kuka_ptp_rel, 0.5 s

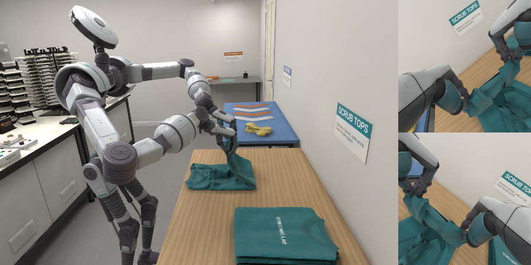R joints 61 46 -65 116 29 -69 56, 667 -108 207, 15 5 -99, 97 19 16, 0, tips 21 47 153, 30 64 155, 4 57 153. L joints 99 45 -110 116 32 -56 83, 664 86 209, 14 -4 -99, -97 21 -15, 0, tips 21 -46 153, 30 -64 155, 4 -58 153. Torso joints 558. Base. Camera 692 -1317 763, -13 93 -35, 99 12 -7

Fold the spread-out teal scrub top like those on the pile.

R: PTP_REL {A1 -0.16, A2 0.57, A3 0.14, A4 1.39, A5 -0.41, A6 -0.51, A7 0.57}
L: PTP_REL {A1 0.19, A2 0.45, A3 0.10, A4 1.38, A5 -0.60, A6 -0.92, A7 0.53}
L: GRIP(0.3)
SET_base({forward -3.5, left -0.2, turn_left 0.08})
